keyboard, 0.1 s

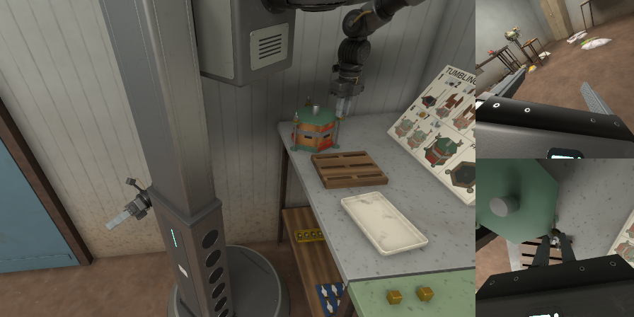R 351 428 876, 0 100 0, 90 0 43, 20. L -456 675 610, -69 14 -71, -49 63 60, 110. Base. Camera 1422, -3 57 82, 100 5 0

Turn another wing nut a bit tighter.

R> a1 w1 e1 x4
